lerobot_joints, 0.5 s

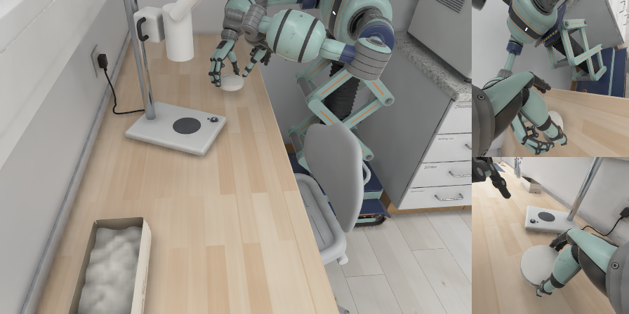R joints 86 2 -82 76 -106 57 -138, 555 204 914, -18 24 -95, 77 63 1, 86, tips 14 -4 125, 24 99 125, 6 96 125, -10 43 55. L joints 108 66 -95 93 138 -92 -105, 472 304 1007, 24 -21 -95, 66 75 0, 96, tips 15 12 123, 23 -105 125, 6 -106 126, -10 -40 66. Torso joints 296. Camera 648 1326 1511, -9 -75 -66, -100 10 2
{"right_j1.pos": 86.1, "right_j2.pos": 2.2, "right_j3.pos": -81.8, "right_j4.pos": 76.2, "right_j5.pos": -106.1, "right_j6.pos": 56.5, "right_j7.pos": -137.9, "right_grip.pos": 90, "right_thumb_x.pos": 13.8, "right_thumb_y.pos": -3.9, "right_thumb_z.pos": 124.6, "right_index_x.pos": 23.7, "right_index_y.pos": 99.2, "right_index_z.pos": 124.8, "right_middle_x.pos": 6.0, "right_middle_y.pos": 95.7, "right_middle_z.pos": 125.4, "right_ring_x.pos": -10.0, "right_ring_y.pos": 43.1, "right_ring_z.pos": 55.5, "left_j1.pos": 108.4, "left_j2.pos": 66.0, "left_j3.pos": -95.0, "left_j4.pos": 93.1, "left_j5.pos": 138.2, "left_j6.pos": -91.8, "left_j7.pos": -105.2, "left_grip.pos": 100, "left_thumb_x.pos": 15.4, "left_thumb_y.pos": 12.0, "left_thumb_z.pos": 123.0, "left_index_x.pos": 23.5, "left_index_y.pos": -104.5, "left_index_z.pos": 124.7, "left_middle_x.pos": 6.0, "left_middle_y.pos": -106.1, "left_middle_z.pos": 125.5, "left_ring_x.pos": -9.8, "left_ring_y.pos": -40.3, "left_ring_z.pos": 65.9, "t1.pos": 295.6}

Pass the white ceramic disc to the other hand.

{"right_j1.pos": 93.5, "right_j2.pos": -3.8, "right_j3.pos": -86.1, "right_j4.pos": 74.7, "right_j5.pos": -96.1, "right_j6.pos": 52.9, "right_j7.pos": -137.4, "right_grip.pos": 74, "right_thumb_x.pos": 18.5, "right_thumb_y.pos": 43.1, "right_thumb_z.pos": 120.5, "right_index_x.pos": 21.7, "right_index_y.pos": 68.2, "right_index_z.pos": 124.9, "right_middle_x.pos": 5.5, "right_middle_y.pos": 77.8, "right_middle_z.pos": 124.3, "right_ring_x.pos": -10.0, "right_ring_y.pos": 42.7, "right_ring_z.pos": 55.9, "left_j1.pos": 106.9, "left_j2.pos": 63.1, "left_j3.pos": -95.3, "left_j4.pos": 91.9, "left_j5.pos": 138.5, "left_j6.pos": -92.6, "left_j7.pos": -108.5, "left_grip.pos": 100, "left_thumb_x.pos": 14.6, "left_thumb_y.pos": 12.2, "left_thumb_z.pos": 122.9, "left_index_x.pos": 23.5, "left_index_y.pos": -105.5, "left_index_z.pos": 124.7, "left_middle_x.pos": 5.9, "left_middle_y.pos": -106.3, "left_middle_z.pos": 125.5, "left_ring_x.pos": -9.8, "left_ring_y.pos": -40.4, "left_ring_z.pos": 66.1, "t1.pos": 289.5}
